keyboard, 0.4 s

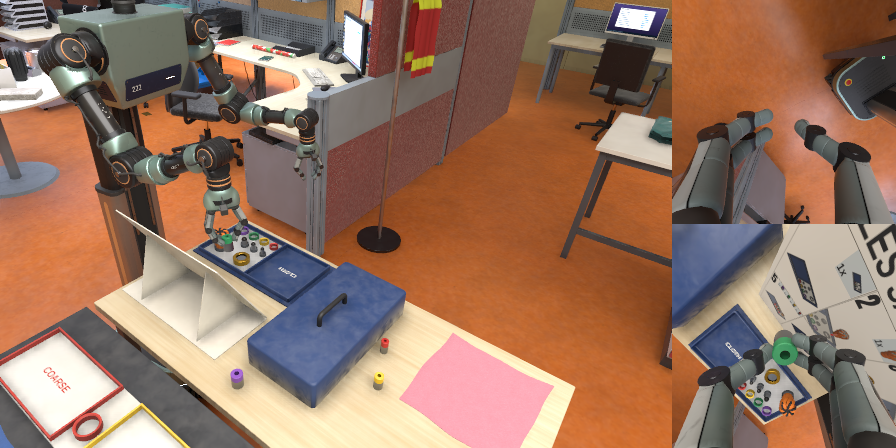R -257 717 1010, 6 100 -8, -94 3 -35, 18, tips 0 -19 145, 12 16 147, -12 16 147. L -71 848 1630, 4 100 6, -94 6 -33, 23, tips 0 20 146, 12 -20 146, -12 -20 146. Base. Camera 966, 2 55 84, 100 -4 0

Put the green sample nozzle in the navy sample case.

R> a2 f53 w41 i4 q2 j3 x15
